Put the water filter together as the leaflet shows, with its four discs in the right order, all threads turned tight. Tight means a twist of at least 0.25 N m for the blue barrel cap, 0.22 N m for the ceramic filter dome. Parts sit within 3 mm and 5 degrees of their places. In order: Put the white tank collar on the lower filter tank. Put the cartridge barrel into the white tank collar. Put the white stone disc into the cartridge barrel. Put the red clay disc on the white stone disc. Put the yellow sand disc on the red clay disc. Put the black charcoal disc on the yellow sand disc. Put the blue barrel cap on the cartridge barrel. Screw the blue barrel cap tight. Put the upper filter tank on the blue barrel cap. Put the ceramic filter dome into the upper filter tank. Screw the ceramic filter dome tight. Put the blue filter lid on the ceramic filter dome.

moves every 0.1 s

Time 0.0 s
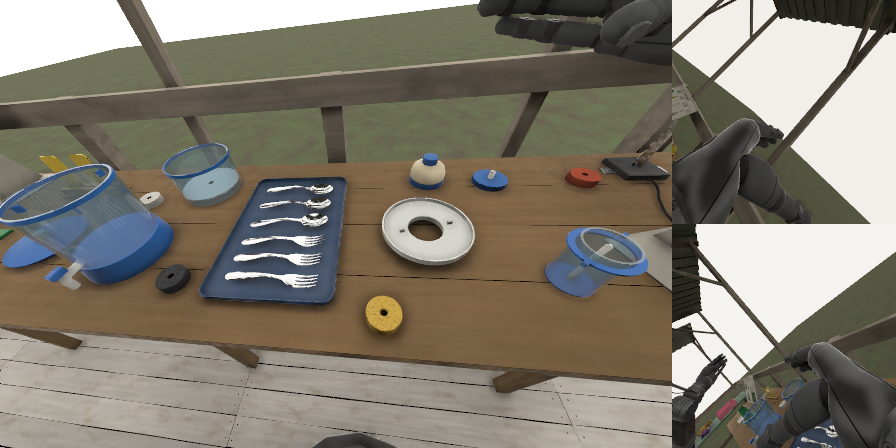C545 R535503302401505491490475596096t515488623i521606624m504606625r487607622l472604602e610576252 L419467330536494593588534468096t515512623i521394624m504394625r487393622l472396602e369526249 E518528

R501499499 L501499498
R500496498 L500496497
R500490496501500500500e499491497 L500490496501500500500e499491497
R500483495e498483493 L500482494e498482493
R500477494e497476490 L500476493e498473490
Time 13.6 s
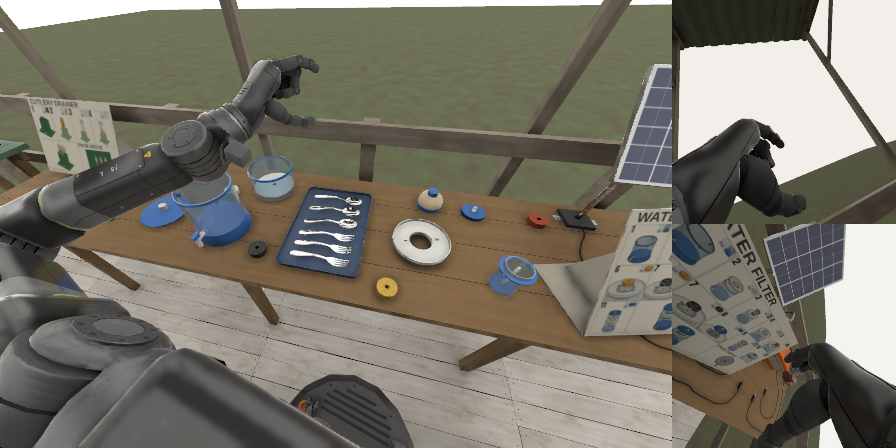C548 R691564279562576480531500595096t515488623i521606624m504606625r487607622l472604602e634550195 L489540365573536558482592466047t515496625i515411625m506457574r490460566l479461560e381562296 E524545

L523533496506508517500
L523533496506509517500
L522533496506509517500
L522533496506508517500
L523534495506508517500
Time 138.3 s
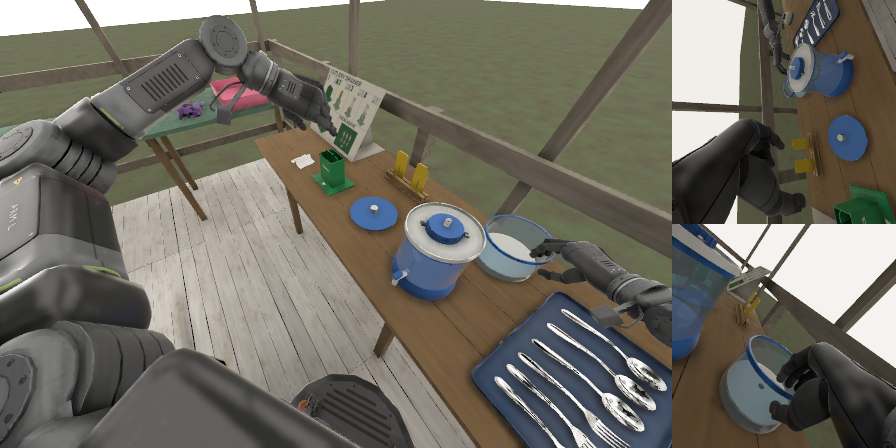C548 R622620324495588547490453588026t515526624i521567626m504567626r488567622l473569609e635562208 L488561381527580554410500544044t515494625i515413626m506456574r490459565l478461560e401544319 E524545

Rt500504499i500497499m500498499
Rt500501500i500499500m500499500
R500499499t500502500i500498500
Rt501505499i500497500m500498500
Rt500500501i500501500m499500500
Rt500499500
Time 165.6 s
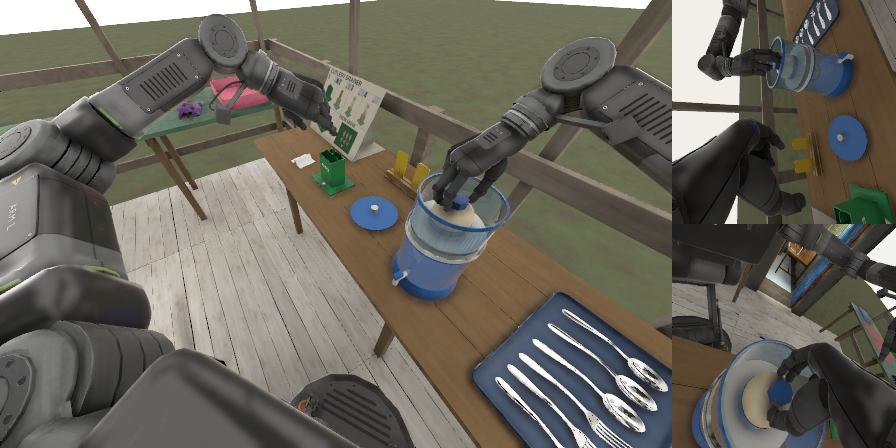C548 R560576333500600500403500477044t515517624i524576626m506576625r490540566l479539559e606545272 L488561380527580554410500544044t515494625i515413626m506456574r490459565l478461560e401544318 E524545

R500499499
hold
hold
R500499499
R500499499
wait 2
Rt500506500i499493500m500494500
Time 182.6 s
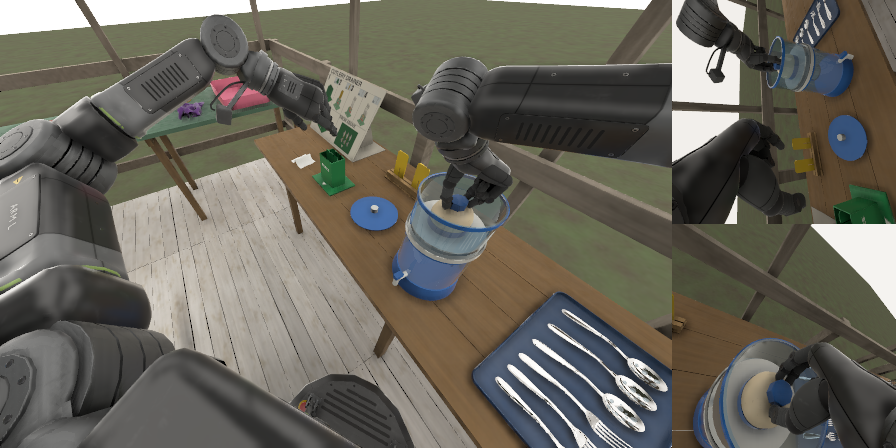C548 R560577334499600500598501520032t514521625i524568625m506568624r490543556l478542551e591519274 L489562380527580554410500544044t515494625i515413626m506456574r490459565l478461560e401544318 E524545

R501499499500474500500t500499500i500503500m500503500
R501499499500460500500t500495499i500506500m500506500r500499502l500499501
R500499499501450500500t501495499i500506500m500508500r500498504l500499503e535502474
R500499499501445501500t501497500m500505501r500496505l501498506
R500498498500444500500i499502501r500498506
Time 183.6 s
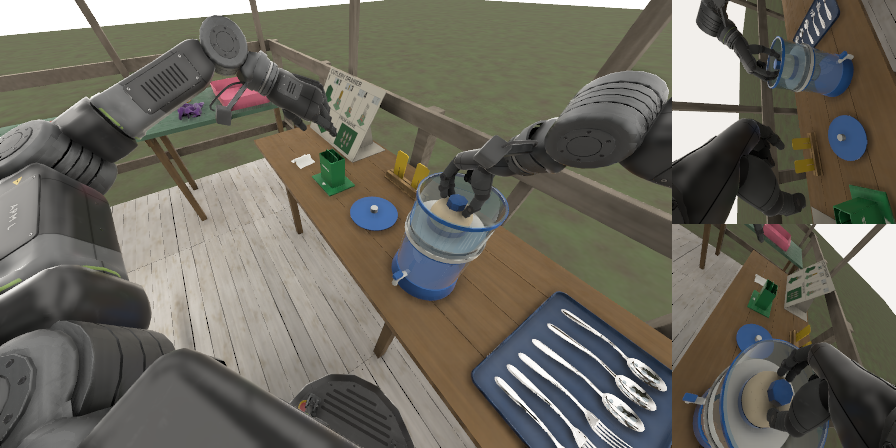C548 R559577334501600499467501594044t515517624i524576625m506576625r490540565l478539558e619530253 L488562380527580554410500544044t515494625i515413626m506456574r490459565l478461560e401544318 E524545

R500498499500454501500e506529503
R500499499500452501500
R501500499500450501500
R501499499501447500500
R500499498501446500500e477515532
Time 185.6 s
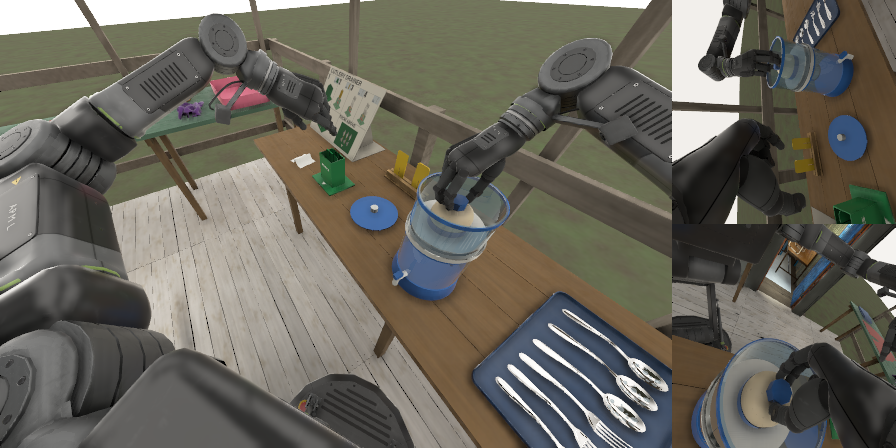C548 R559576334500600500403500477029t515524624i523568625m506568625r490540564l479539557e606545272 L488561380527580554410500544044t515494625i515413626m506456574r490459565l478461560e401544318 E524545

Rt502519494r500500497l501500497
R500500498t502521494i499490497m499489496r500500497
R500501498l501501498
R500502498500509499500i499490498r500500497l500500498
R500501499500522499500m500490497l500500498
R500501499500537500500
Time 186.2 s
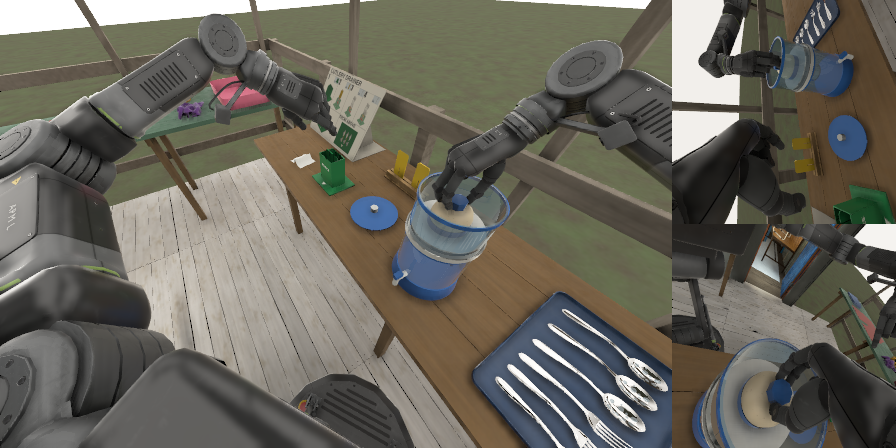C548 R559577334501600500400501496028t514524624i524567625m506567625r490540559l479540553e609545270 L488561380527580554410500544044t515494625i515413626m506456574r490459565l478461560e401544318 E524545

R501502499500549500500r500501498l500501498e530497468
R501502499500554500500
R501502499500554500500e522483468
R501502499501553500500r499501498l500501499
R500502499501551500500
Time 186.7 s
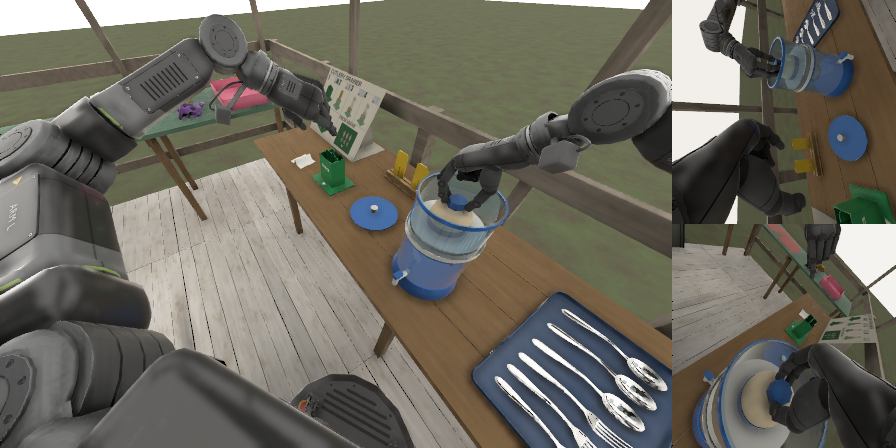C548 R559577334501600500436501577028t514524624i524567625m506567625r490542557l478541551e620540255 L488561381527580554410500544044t515494625i515413626m506456574r490459565l478461560e401544319 E524545

R500502499500549500500e500473490
R500502499500549500500t503522494r500502499
R501502499500550500500
R501502499500552500500e480477516
R501502499499555500500
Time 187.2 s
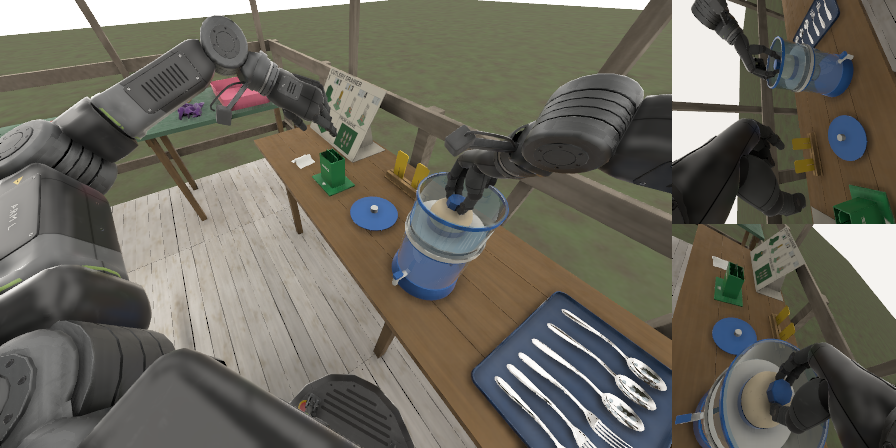C548 R560577334500600500517500599028t513524624i524567625m506567625r490543556l478542551e617527256 L488561381527580554410500544044t515494625i515413626m506456574r490459565l478461560e401544319 E524545

R501502499499556500500e466479529
R501502499500556500500
R501502499500557499500e458486532
R502502499499555499500
R502502499499548500500
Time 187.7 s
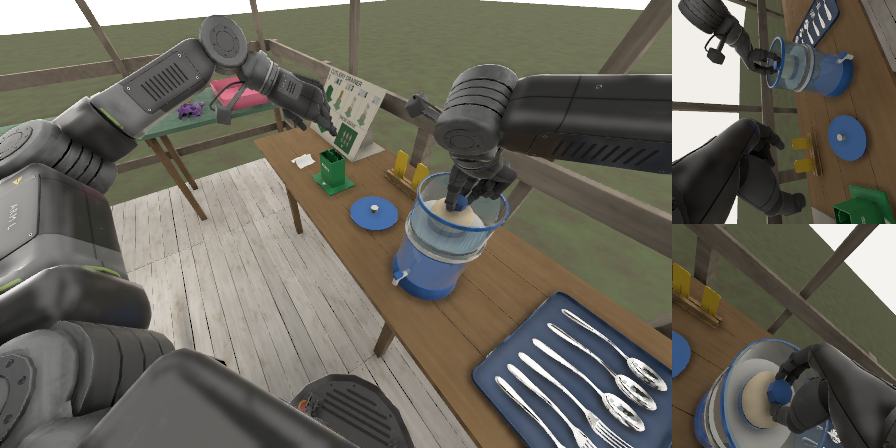C548 R560577334500600500590500543028t513524624i524567625m506567625r490543556l478542551e599519270 L488561381527580554410500544044t515494625i515413626m506456574r490459565l478461560e401544319 E524545

R502502499500538500500e471497518
R502502499500522500500t506522494
R501502499500510500500
hold
hold
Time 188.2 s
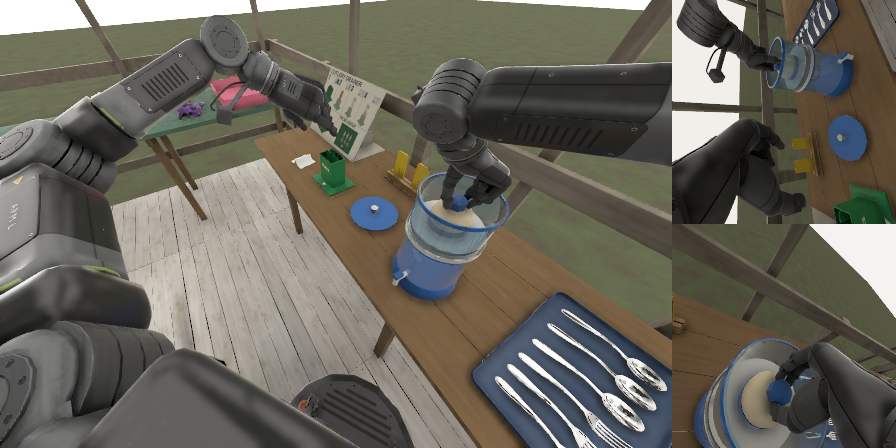C548 R560577334500600500598500518028t513524624i524567625m506567625r490543556l478542551e591518274 L489562381527580554410500544044t515494625i515413626m506456574r490459565l478461560e401544319 E524545

hold
Rt503512498i499496499m500496499
R501501499t499500500i500499500m500499500
Rt500499500i500501500m500501500
Rt500499500i500502500m500502500
R501501499t501499500i500503500m500503500
Rt501498500i500503500m500503500
Rt501494500i500508500m500508501r500498504l500499503
Rt501495500i500509500m500509501
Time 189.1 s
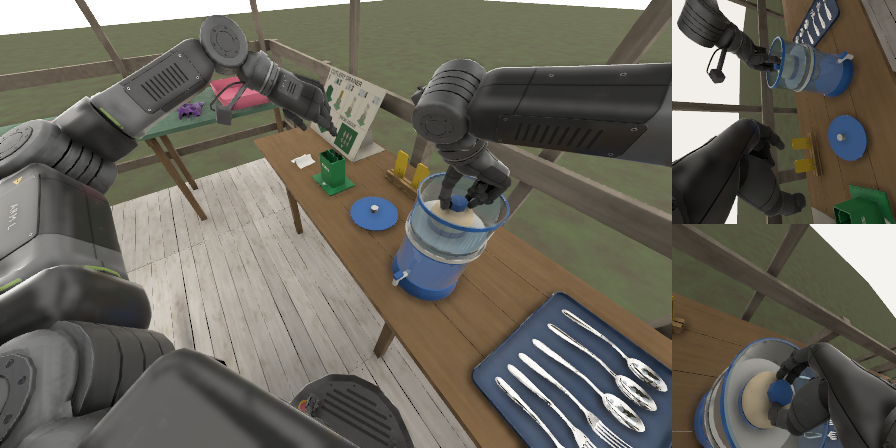C548 R560577334500600500598500517040t514518625i524574625m506572624r490542558l478541552e591519274 L489562380527580554410500544044t515494625i515413626m506456574r490459565l478461560e401544318 E524545

Rt501498500m500509501r500498507l501498506
Ri500501501r500500504
Ri500499500m500499500r500500504l500500503
Rl500500502
R500498499500493500500r500500502l500500502
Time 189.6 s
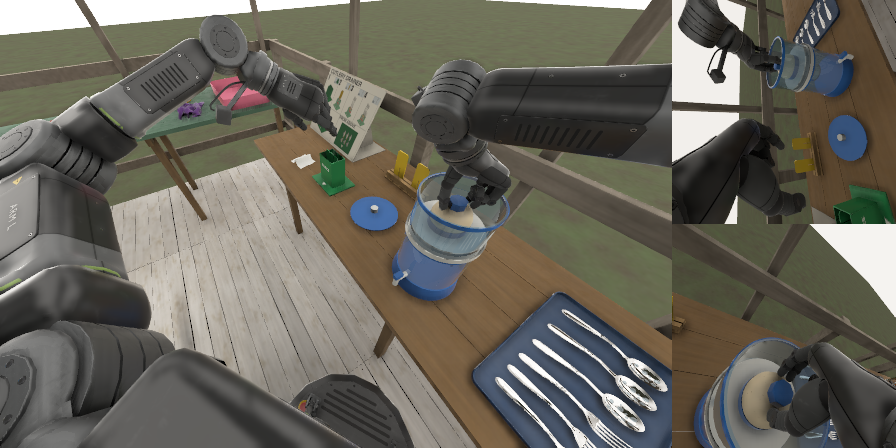C548 R560578334500600500598500518045t515517624i523576625m506577625r490541564l478539558e591519274 L489561380527580554410500544044t515494625i515413626m506456574r490459565l478461560e401544318 E524545

R501498499500480500500
R501498499500466500500r500499501e521496484
R501499498500455500500r500499501
R500499498500447500500
R500499499500445500500e540513471
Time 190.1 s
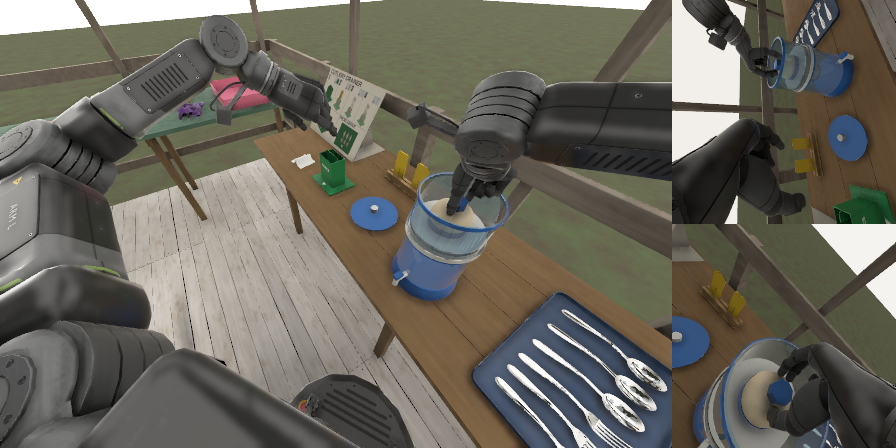C548 R560578334500600499570501571044t515517624i524576625m506577625r490540566l478539559e603519266 L489561380527580554410500544044t515494625i515413626m506456574r490459565l478461560e401544318 E524545

R500498499501445501500
R499499499500444501500e534518471
R500499499501446501500
R500499499501449501500
R500499499501451501500
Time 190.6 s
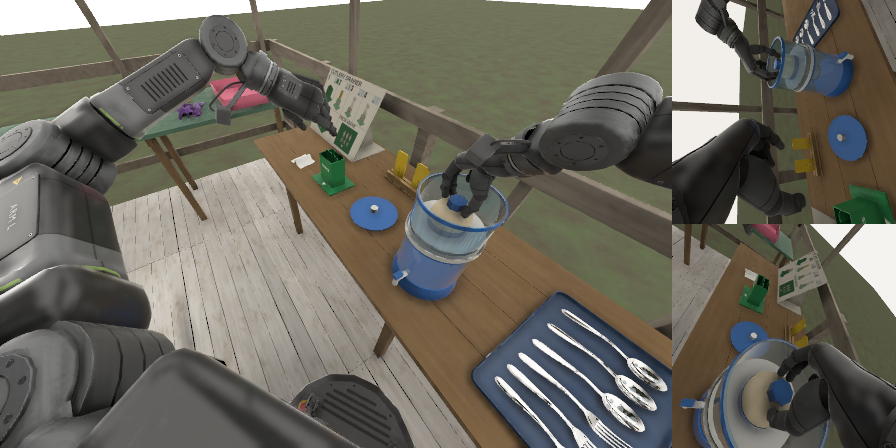C548 R560577334501600499483501599044t515517624i524576625m506577625r490540566l478539559e619529253 L488561380527580554410500544044t515494625i515413626m506456574r490459565l478461560e401544318 E524545

R500499499500453501500
R500498499500453501500e504539509
R500499499500450501500e496543519
R501500499500447500500
R501499499501444500500
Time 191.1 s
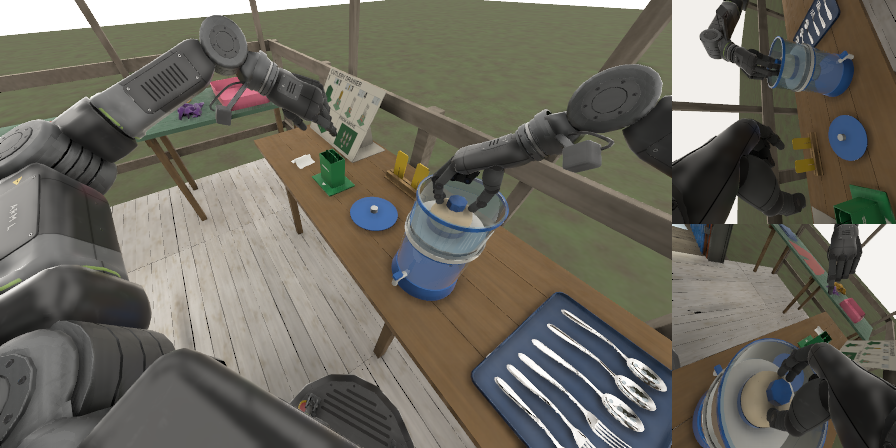C548 R559577334501600500410501543044t515517624i524576625m506577625r490540566l478539559e619546259 L488562381527580554410500544044t515494625i515413626m506456574r490459565l478461560e401544318 E524545

R500500498501444500500
R499500498500451500500
R499499498500460500500e472494527
R500499498500476500500
R502498498500490499500
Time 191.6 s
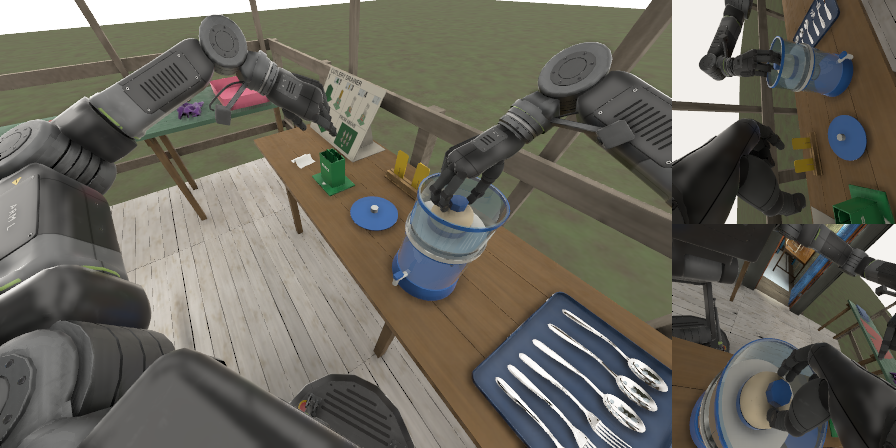C548 R559577334499600500402500478044t515517624i524576625m506577625r490540566l478539559e607547272 L488562380527580554410500544044t515494625i515413626m506456574r490459565l478461560e401544318 E524545

R502499498500498499500
R501499498
hold
hold
Rt500502500i500499500m500498500
Rt500507500i500493500m500493500
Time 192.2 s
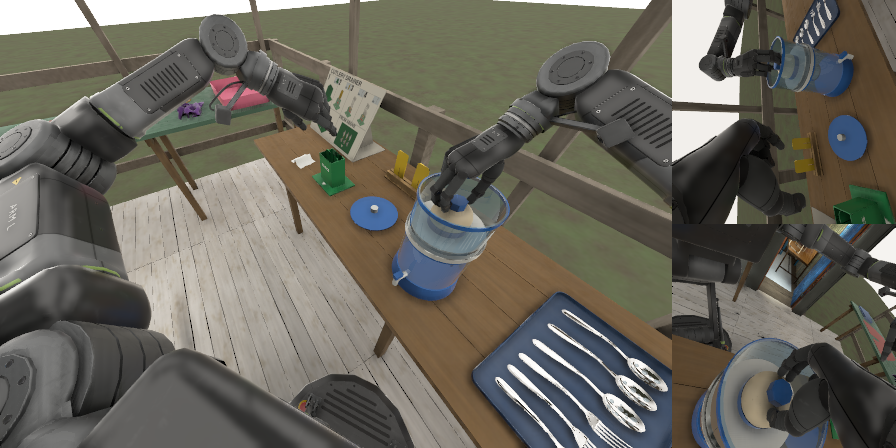C548 R559577334500600500403500477044t515518624i524576625m506576625r490540566l478539559e606547272 L488561380527580554410500544044t515494625i515413626m506456574r490459565l478461560e401544318 E524545

Rt500512500i500489500m500488500
Rt500512500i500489500m500488500
Rt501503499i500497500m500498499
Rt501508497i500501499m500496497r500500499l501500499
Rr500500498l501500498
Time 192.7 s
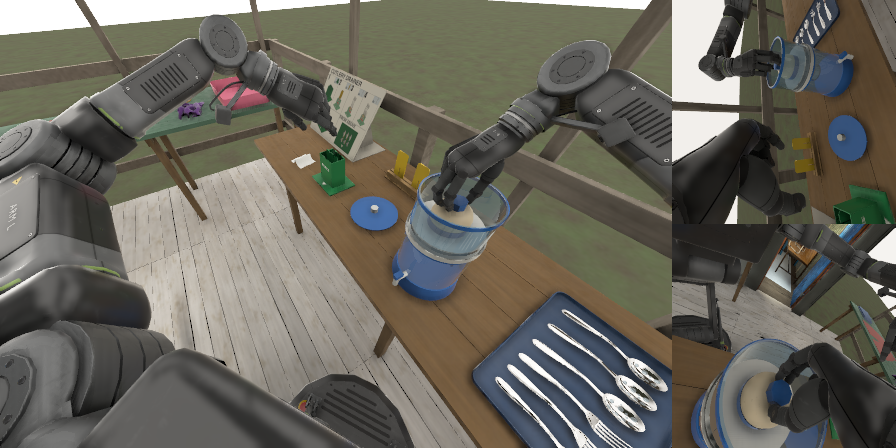C548 R559577334500600500403500477033t515522625i524567625m506572626r490540566l478539559e606547272 L488561380527580554410500544044t515494625i515413626m506456574r490459565l478461560e401544318 E524545

R501501499t501513498i499495499m500491498r500500497
R500501498500501500500t501512498i499492499l500500498
R500502498500510500500t501513498r500501498l500500498
R500502499500523499500t501515497r500501498
R501502499500538499500t502517496i499493498r500501498l500501498e526499474
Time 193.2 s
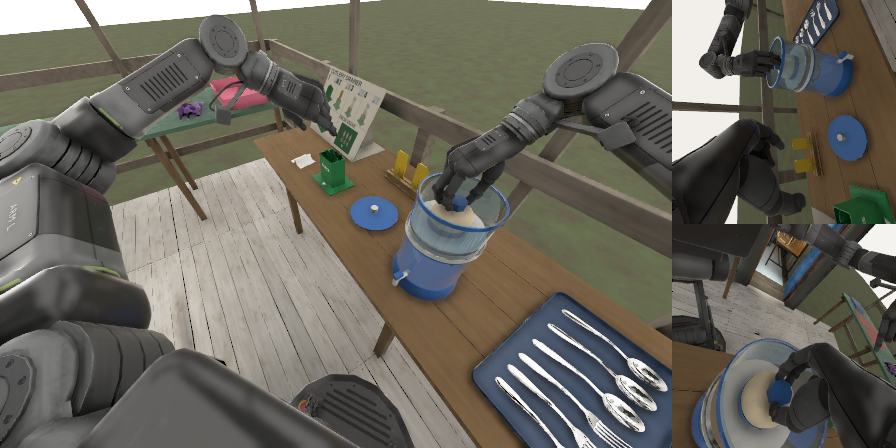C548 R559577334500600500400500491029t514523625i524567625m506568625r490541562l479540556e609547270 L488561380527580554410500544044t515494625i515413626m506456574r490459565l478461560e401544318 E524545

R501502499500549500500t503518496i499492498m500495499
R501502500500554500500t503519495m500494499r500500499
R501502500500555500500t504520495i499491498r500500499e522485469
R501502499500553500500t504521495m499493499
R501502499500551500500t503522494i498490497m499493498r500501499l500500499
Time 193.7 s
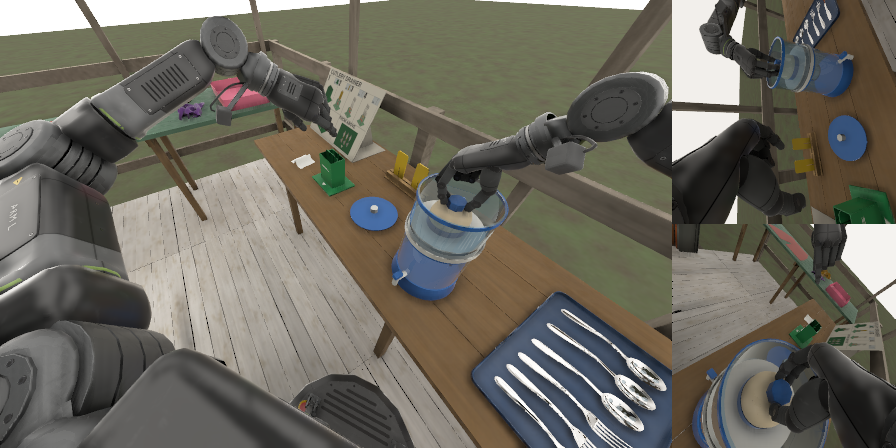C548 R559577334500600500424501565029t514524625i524567625m507568625r490541560l479540554e621541256 L488562381527580554410500544044t515494625i515413626m506456574r490459565l478461560e401544319 E524545

R500503499500549500500t504523493m499492498e500473491
R500503499500549500500t504524493i498489497r500501499e494478501
R501503499500549500500t504526492i498489497m500492498r500500499
R501503499499552500500
R501503499499555500500t505527491i498487496m500490497r499500499l500501499
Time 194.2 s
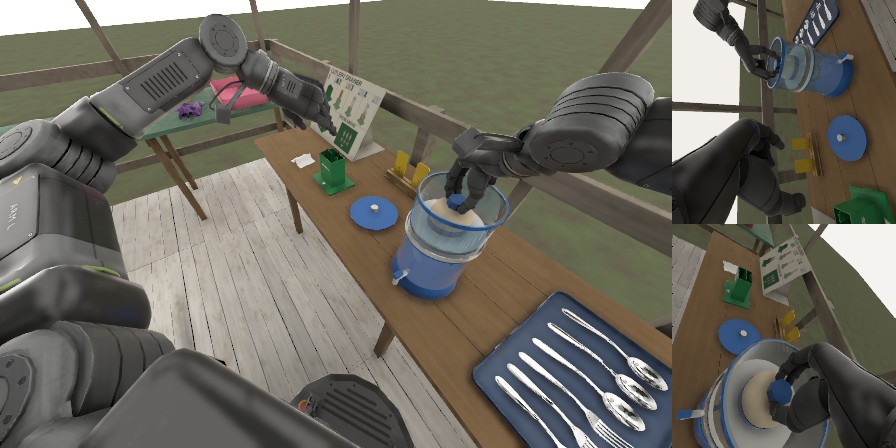C548 R560577334499600500509500600028t514524624i524567625m506568625r490542559l478540554e617530257 L488561380527580554410500544044t515494625i515413626m506456574r490459565l478461560e401544319 E524545

R501503499499557499500t505528491r499501499
R501503499499556499500t505529490i498486496r500501498e462484533
R501503499499557500500t505530490i498485496m500489497l501500499
R501503499499553500500t506532489i498485495e457482527
R502503499499540500500e464482518
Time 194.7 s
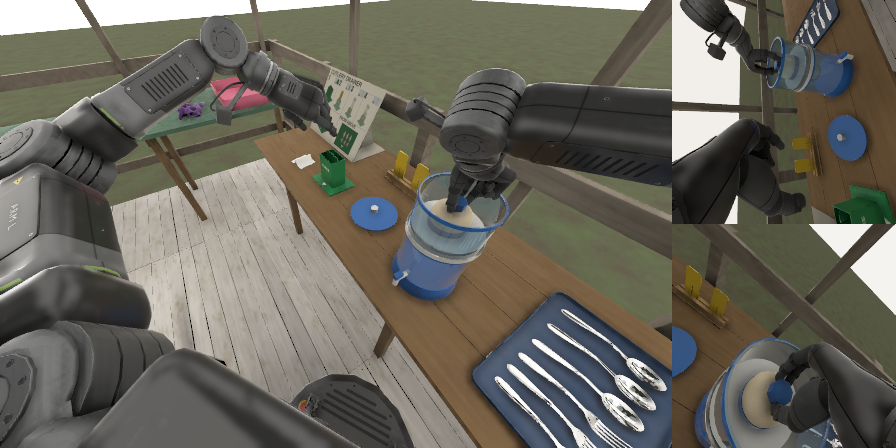C548 R560577334499600500582500557027t512525624i524566625m506568625r490543557l478541552e600523271 L489562381527580554410500544044t515494625i515413626m506456574r490459565l478461560e401544319 E524545

R502503498499527500500t509533488i498484495m499487496l500500499
R502502498500520500500t512533488r499500499
R502502498500516500500
R502502498499511501500t514534488
R502502498499505501500t516534488i496486495e496499502
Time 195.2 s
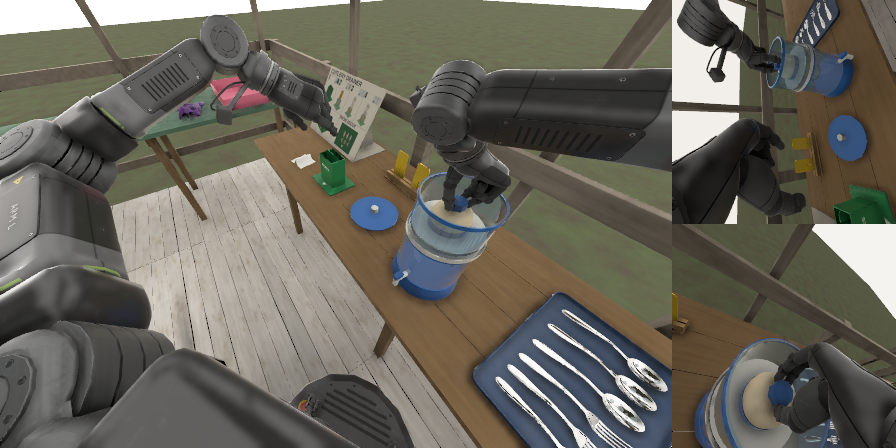C548 R560577334500600501598499520026t508525624i525565625m507568625r490543556l478541551e592520275 L489562380527580554410500544044t515494625i515413626m506456574r490459565l478461560e401544319 E524545

hold
hold
R502502498500500501500t517534487i497485495
R502502497500496501500
R503501497500490500500t518534487
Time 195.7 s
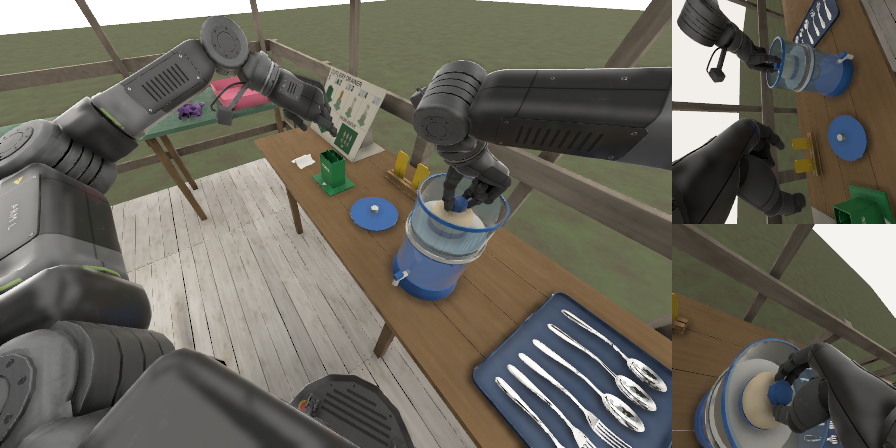C548 R560577334500600500598500520026t509525624i524565625m507567625r489543556l478541551e592519274 L489562380527580554410500544044t515494625i515413626m506456574r490459565l478461560e401544319 E524545

R503501497499487500500
R503501497499487501500i496484494m499489497
R503500498500492501500
hold
hold
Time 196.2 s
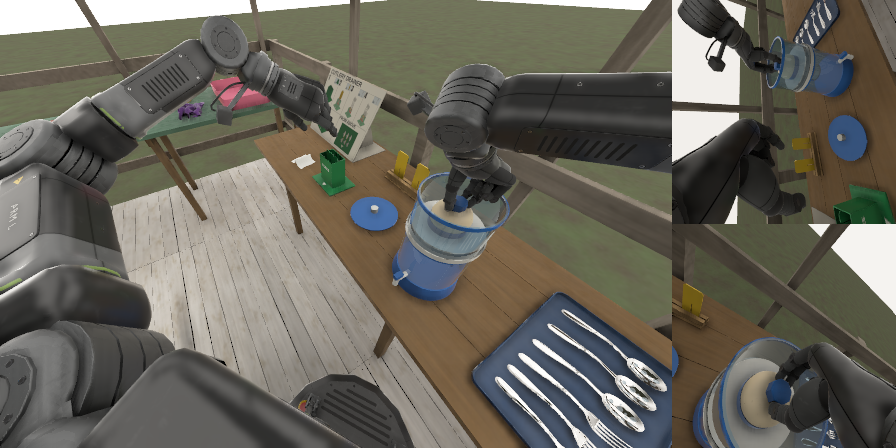C548 R560577334500600500592500539027t515525625i524567625m506566625r489543556l478541551e596519272 L489562381527580554410500544044t515494625i515413626m506456574r490459565l478461560e401544319 E524545

hold
Rt506518496i499491498m500495499 L507511499500501500500t499496500i500504500
Rt500499500i500499500m500499500 L515525499501503500500t499490500i500510500
R503499499i500501500m500501500 L523540500501504500500t500490500i500511500
R502498499t500499500i499502500m500502500 L527546500501505499500t500499500i500501500
